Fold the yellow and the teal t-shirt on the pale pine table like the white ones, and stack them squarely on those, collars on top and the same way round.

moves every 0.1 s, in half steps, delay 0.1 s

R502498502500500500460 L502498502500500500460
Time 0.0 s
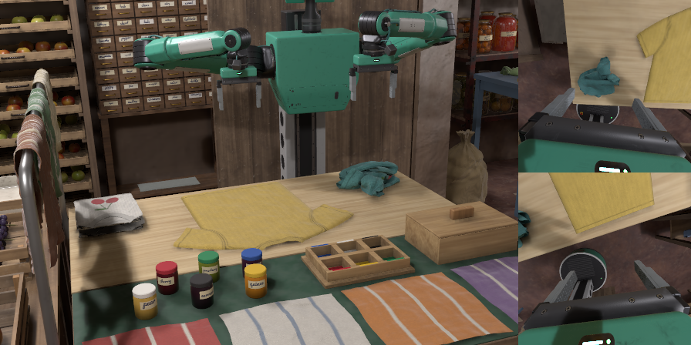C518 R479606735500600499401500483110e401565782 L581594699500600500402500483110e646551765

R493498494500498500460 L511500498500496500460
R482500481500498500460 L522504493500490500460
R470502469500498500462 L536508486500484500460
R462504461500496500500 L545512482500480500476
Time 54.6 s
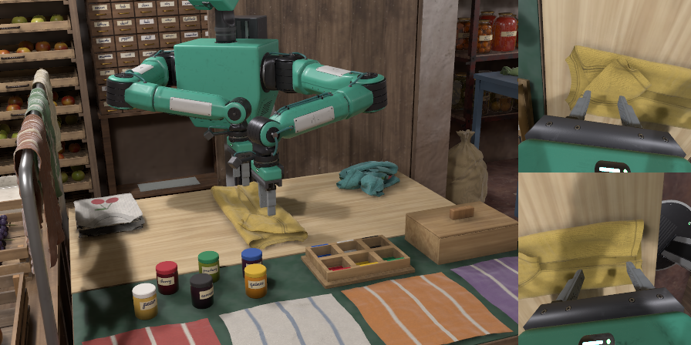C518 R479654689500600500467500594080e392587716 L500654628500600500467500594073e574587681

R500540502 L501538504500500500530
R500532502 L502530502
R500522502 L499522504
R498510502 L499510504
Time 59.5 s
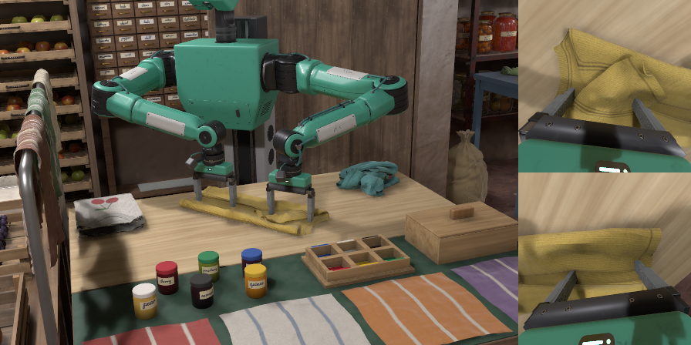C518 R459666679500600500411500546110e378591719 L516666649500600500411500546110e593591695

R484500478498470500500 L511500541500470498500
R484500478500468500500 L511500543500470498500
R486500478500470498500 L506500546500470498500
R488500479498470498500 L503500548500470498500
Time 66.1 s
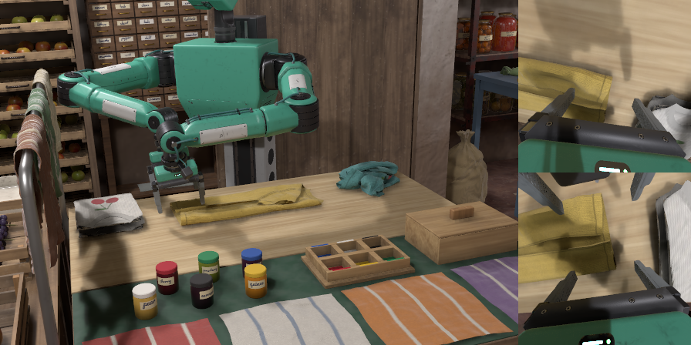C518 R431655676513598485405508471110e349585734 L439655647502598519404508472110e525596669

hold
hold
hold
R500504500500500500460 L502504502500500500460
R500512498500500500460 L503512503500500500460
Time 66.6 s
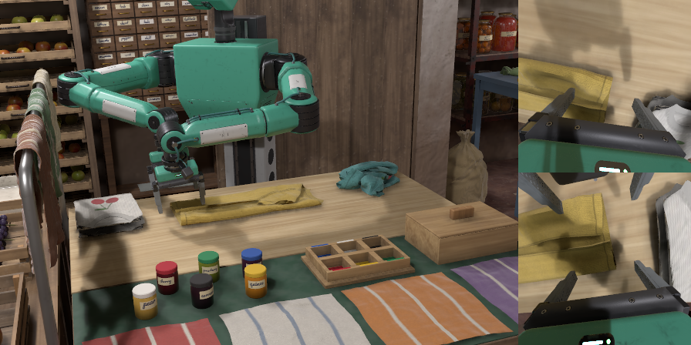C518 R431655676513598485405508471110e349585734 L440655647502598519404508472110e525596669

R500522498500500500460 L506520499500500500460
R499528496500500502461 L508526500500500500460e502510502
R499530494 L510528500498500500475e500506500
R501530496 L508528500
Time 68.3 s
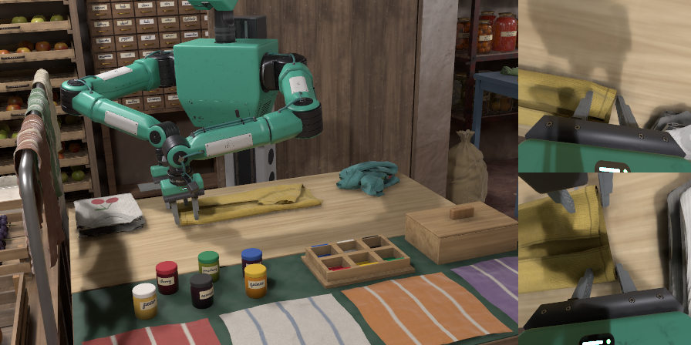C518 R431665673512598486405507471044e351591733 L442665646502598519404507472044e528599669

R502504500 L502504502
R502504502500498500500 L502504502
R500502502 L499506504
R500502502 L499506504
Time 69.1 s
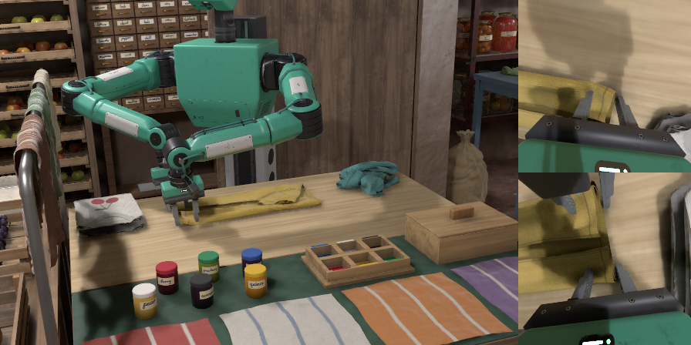C518 R431666673512598486405507470044e351592733 L442666647502598518404507472044e527600669

hold
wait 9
R500504500498500500460 L501506504502500500490
R500504500498500500460 L499506504502500500490
R500504500500500500460 L500504502500500500490
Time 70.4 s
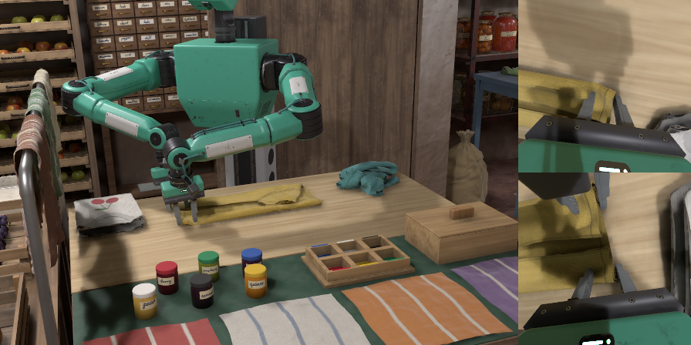C518 R431666673512598485405507470034e351592733 L442666647501598518404507472034e527600669

R500504502500500500490 L500506502500500500490
R498504502500500500495 L500506502500500500490
L500504502
hold
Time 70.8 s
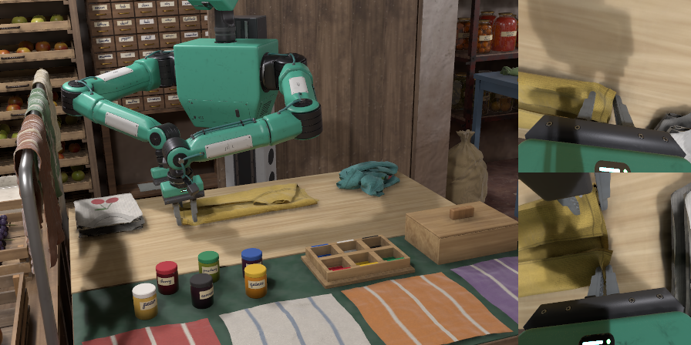C518 R431666673512598486405508470006e351592733 L442666647502598518404507472034e527600669

L500504502500500500490
L500506502500500500490
L500506502500500502491
L500504502500500502492
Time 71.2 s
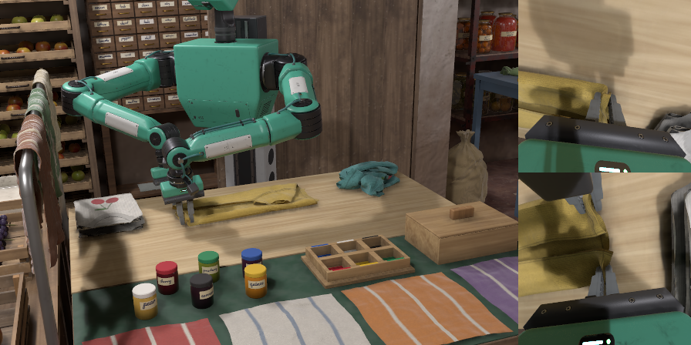C518 R431666673512598486405508470006e351592733 L442666647502598518404507472009e527600669

L500504502502500500495
hold
hold
R500506502500500502500
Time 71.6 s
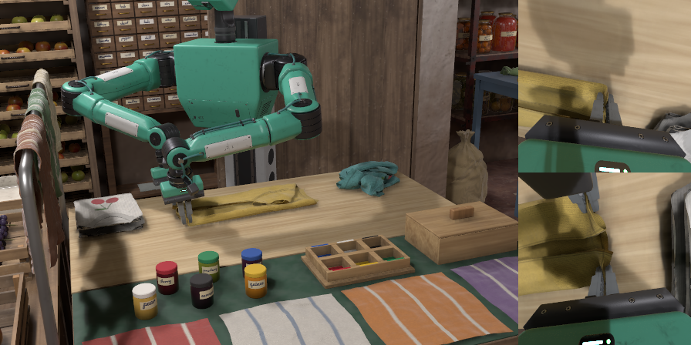C518 R431666673513598486405508470006e351592733 L442666647502598519404508472006e527600669

hold
R498504502 L502506502
hold
hold
hold
L500504502
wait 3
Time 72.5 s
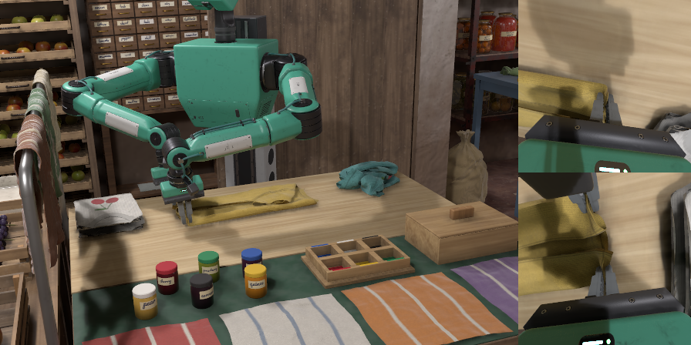C518 R431666673512598486405507470006e351592733 L442666647502598519404507472006e527600669

L502506502
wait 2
R500494502 L500496502
R500484502 L500484502
R500472502 L502472502
R501464504 L502464502498500502500
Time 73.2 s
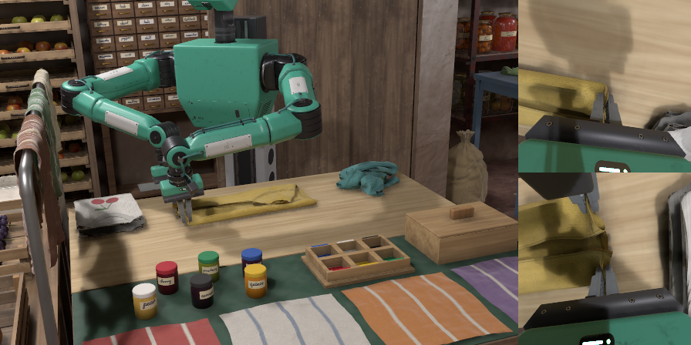C518 R431663673512598486405507470005e351590733 L442664647502598519404508472006e528599669

R501458504 L501458504
R502456502500502500500 L503456505
R503452503 L503450503
R505446503 L503446503
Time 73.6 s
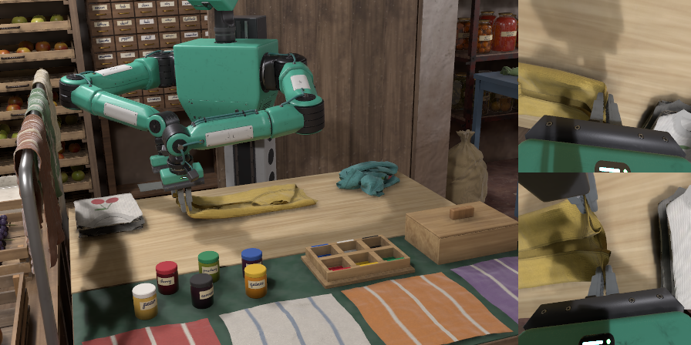C518 R432654673512598485405507471005e350586733 L443654647501598518404507472006e529595669

R509444504 L509444506e503468497
R513442505 L513442505e511466498
R515440506 L515440506
R517440506 L517440506
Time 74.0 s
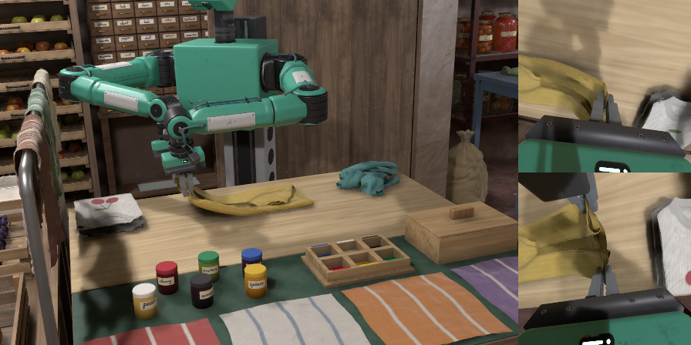C518 R434642674512598485405507471005e351579733 L445642648501598518404507472006e532589668

R521440509 L521440509
R523440509 L523438507
R526442510 L526442510
R530448511 L530448511
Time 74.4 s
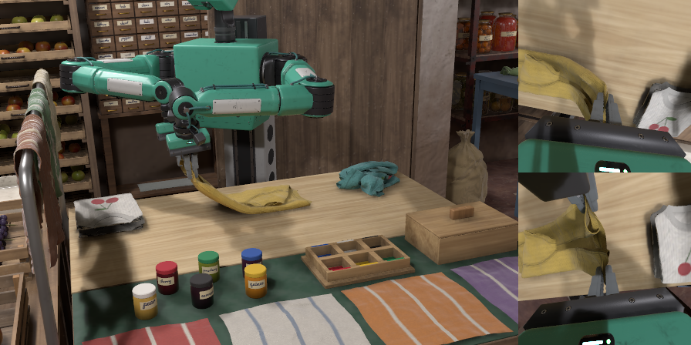C518 R438631675512598485405507471005e353574732 L449632649501598518404507472006e536585669

R534460512 L534458512
R536470512 L536470512
R538478513 L536478512
R538482513 L538482513
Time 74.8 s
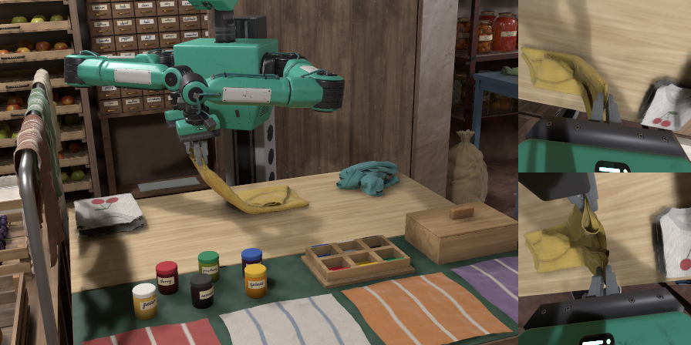C518 R445624677512598485405507471005e357570730 L457624651501598518404507472006e542582670

R538488515 L536486514
R534490514 L536490512
R530494511e525490489 L532494511e527496506
R524496510 L526496510e523494507
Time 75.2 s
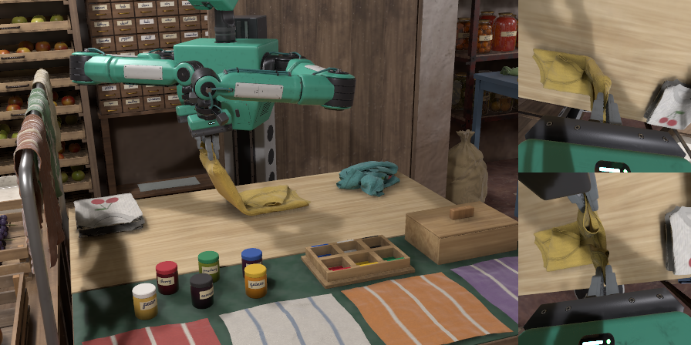C518 R453621680512598485405507471005e363568727 L465622653501598518404506472006e550581671

R515498507 L515496507
R505498505 L503496505
hold
hold
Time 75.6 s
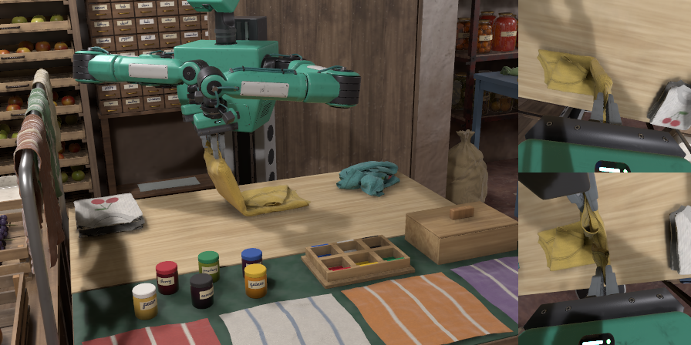C518 R456621681512598485405507471005e366567726 L467621654502598518404507472006e554580673

hold
hold
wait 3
R508498508 L509498506e508494502
R518498512500500502500 L521498509
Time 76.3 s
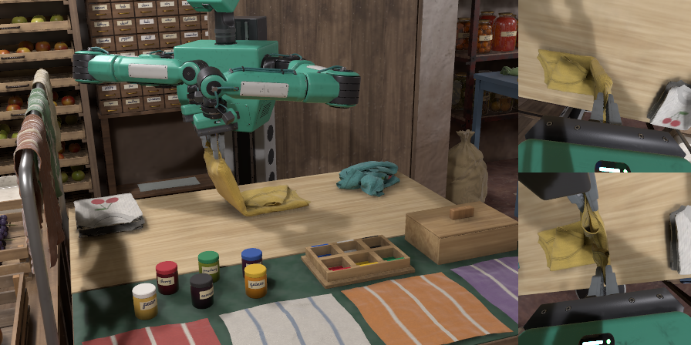C518 R456621681512598485405507471005e366567726 L467622654502598518404507472006e554580673

R527498516 L528498511
R530502519 L532502513502500500500
R534500520 L536498514
R538500521 L540500515
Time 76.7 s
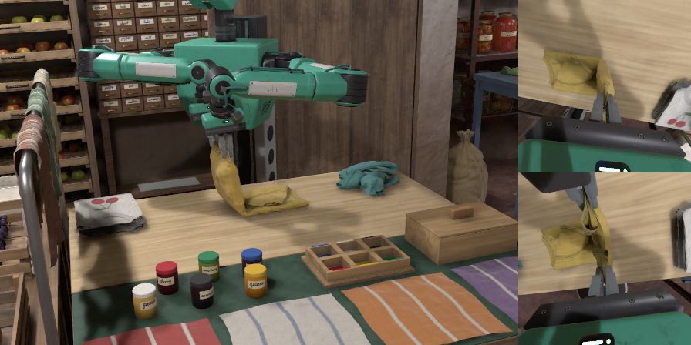C518 R463622684511598485405506471005e371565724 L475622657501598519404507472006e561580675

R542500522 L544500516
R545502520 L545502517
R547506521 L547504517
R548510521 L549510517
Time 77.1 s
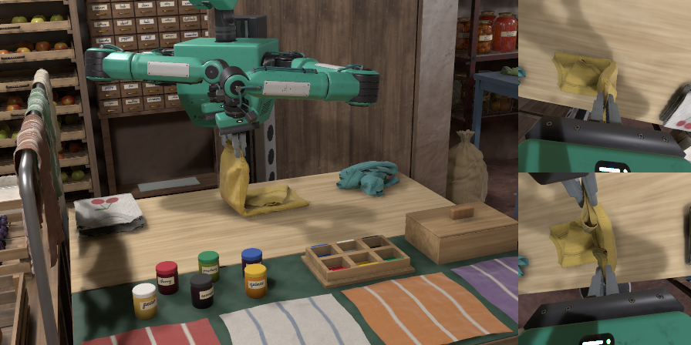C518 R473623688511598485405506471005e378565721 L484623660501598519404507472006e570581679

R551518520 L554518516
R553526520 L554526516
R553532518 L552530516
R551536518 L551534518
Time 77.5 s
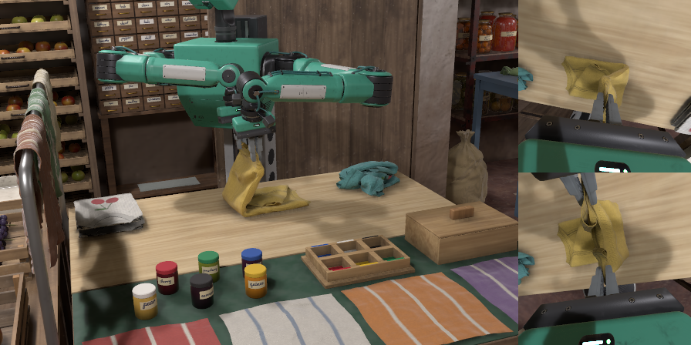C518 R484628691511598485405506471005e388567718 L495628663501598519404507472006e581583685

R547538517 L549536517
R547538519 L549538517
R545540517 L545540517
R544540516 L544540514
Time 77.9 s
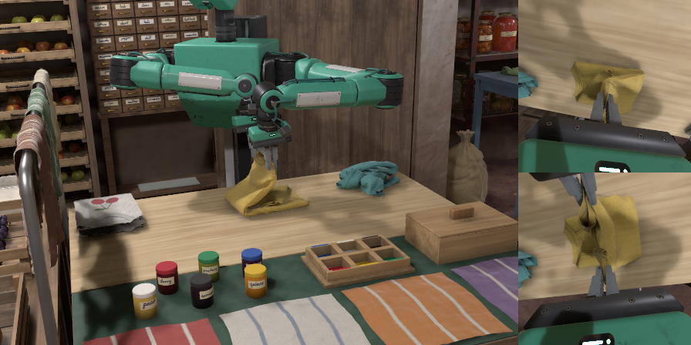C518 R493636694511598486405506471005e395570716 L505636666501598519404507472006e588586691

R538542515 L540542513
R536542514 L536542512e525502524
R532540513 L532540513
R528540513 L528538511500500500500
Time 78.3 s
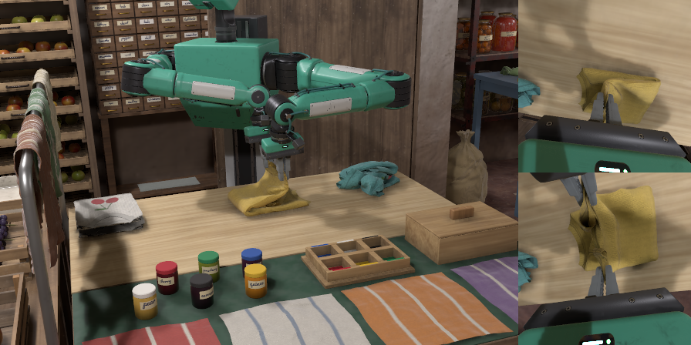C518 R502646697511598486405506471005e406576715 L514646669501598519404507472006e596587699

R524538512 L524536510
R520536511 L521536509
R517532508 L519532508
R515528507 L515530506
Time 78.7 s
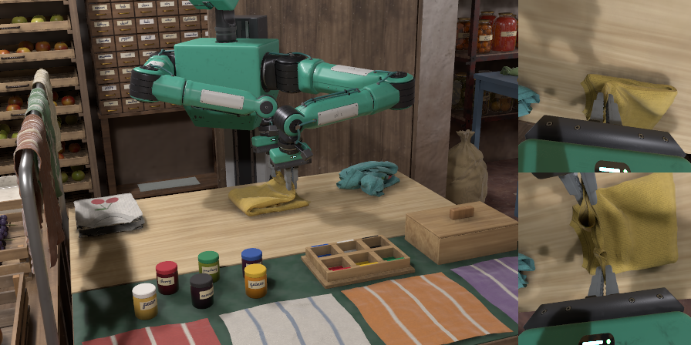C518 R507654699511598486405506471005e411581715 L519654670501598519404507472006e599589702

R513524507 L513524505
R511520507 L509520504
R505512505 L505510503
hold
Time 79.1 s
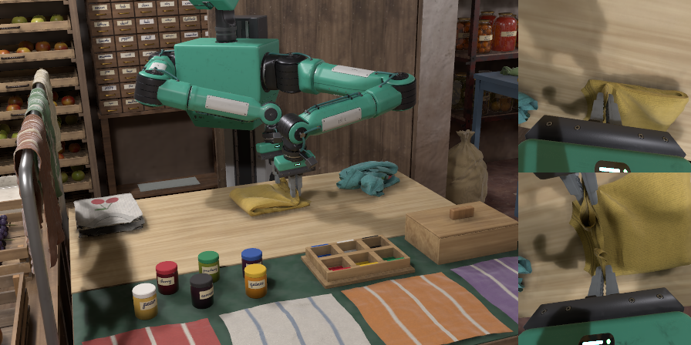C518 R509658699511598486405506471005e414583715 L521659671501598519404507472006e600590703

hold
hold
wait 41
R499500504503498488535 L500500502503500488534
R499502504506498475500 L500502502505502477500
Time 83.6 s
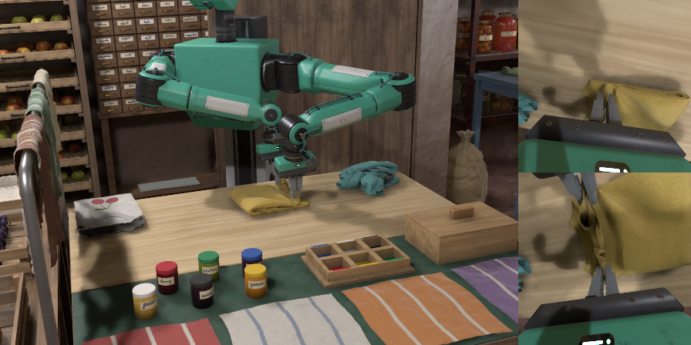C518 R509659699511598486405506471005e414583715 L521659671501598519404507472006e600590703

R500502502507498471500 L500500502507502471500
R507500504506496475500 L507498504506502475500
R528498511506498483500 L526498510504502482500
R545498517505498489500 L545498517503502488500
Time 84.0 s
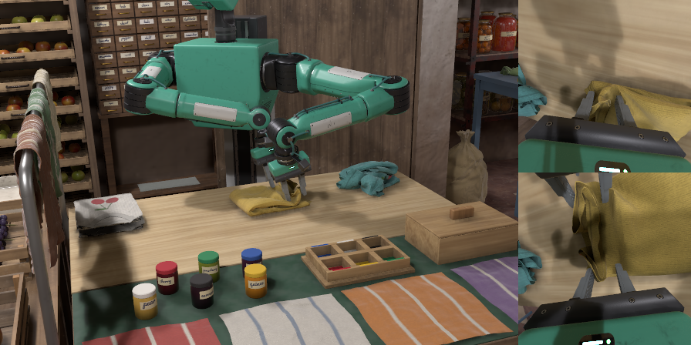C518 R510659700530595491409526469040e405591715 L522659671520595524407526474040e594591697

R559498522502498492500 L559498520502500492500
R559496520500500492500 L561496520502500492500
R547490517502500492500 L549492517502500492500
R532482513 L532484511
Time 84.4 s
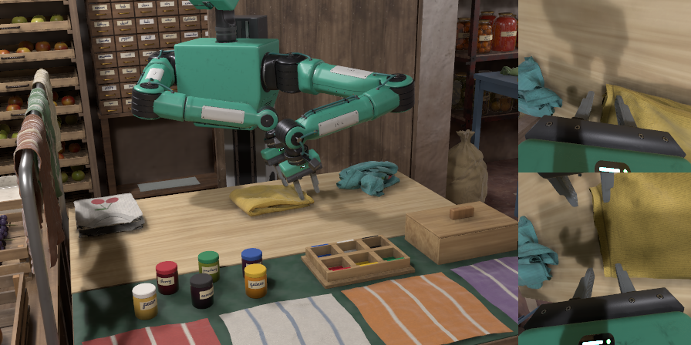C518 R521659703535593493410532469040e411593715 L533659674525593525409532475040e599590702

R517464508500502498500 L515462506500504498500
R507450504502506500500 L508444502500508502500
R494452499505516507500 L504442493497516512500
R481462494508526512500 L502450482496526520500
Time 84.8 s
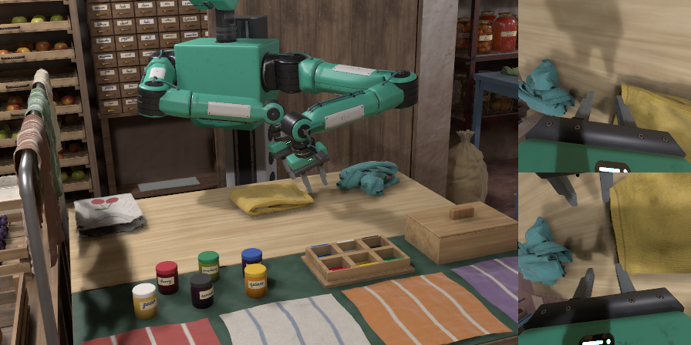C518 R525652704536593493410533473040e415589715 L537651675527593524408532479040e604588707

R470472489509532514500 L500456471495530521500
R462476485511534513500 L500460463495532521500
R457480482511534513500 L501462461495532521500
R457484482511532515500 L502462466495532521500
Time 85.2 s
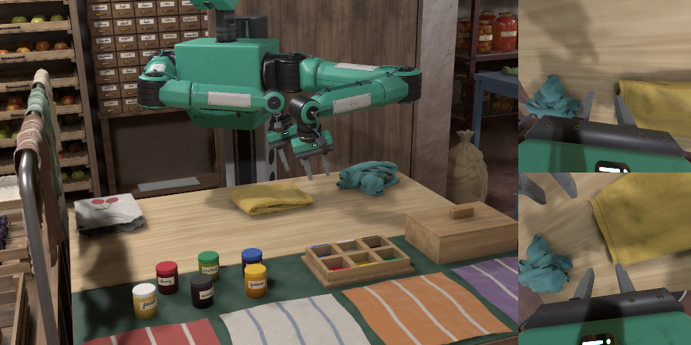C518 R520646702527596493404526493040e414585715 L538643670518597517402519496040e606586710

R461490483509532514500 L501466478496532520500
R465494484508534512500 L501470486494532517500
R469498485508536510500 L504472493495534513500
R471498485506536508500 L507474497496536507500
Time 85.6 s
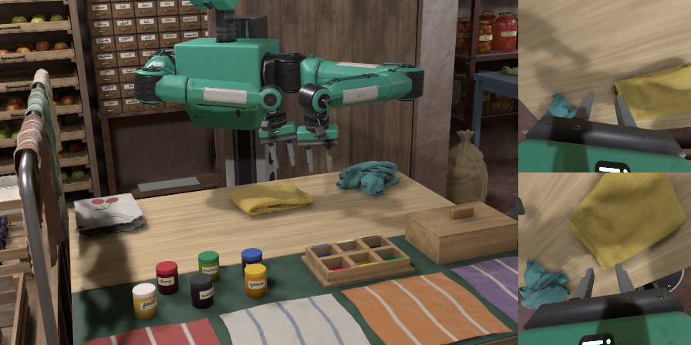C518 R512644698516599495403517518040e413581715 L539637664507599511402505519040e608585714

R473500486505536507500 L510476502495538505500
R473500486505536507500 L514476503495538505500
R474500486505536507500 L518478504495536505500
R476502486505536507500 L520480502495534505500
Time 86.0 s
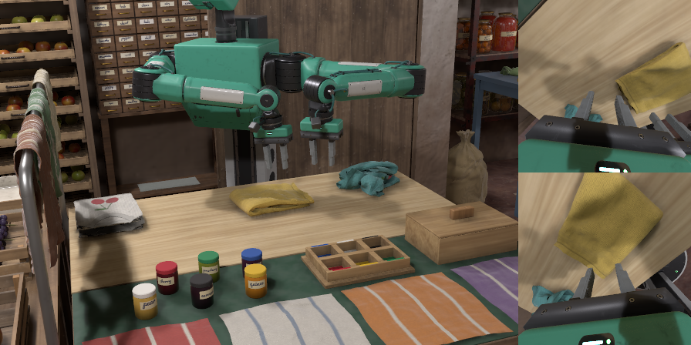C518 R507645694509599496411510544040e412580715 L541632664504600506411501545040e611584718

R478504487505534507500 L522482503497534505500
R478504487505534507500 L521484505497534503500
R478506487505534507500 L523484505495534503500
R480506489503532507500 L521486505495532505500
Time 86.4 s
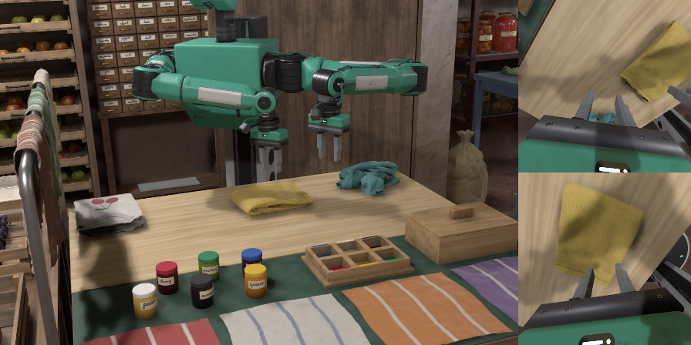C518 R502646691503600498425504566040e412579715 L546628664502600502425500566040e614584723

R487504493501520504500 L515492506497520503500
hold
hold
L498498502
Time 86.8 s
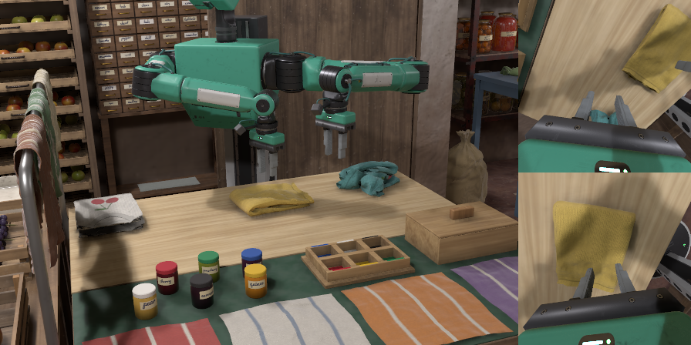C518 R500647689500600500436500576040e412579715 L549627664500600500436500577040e616583728

hold
hold
R498498502500500500500 L498498502
R496498499 L495498497 B499500502
R491498496500502500500 L489498493500502500500 B498499504
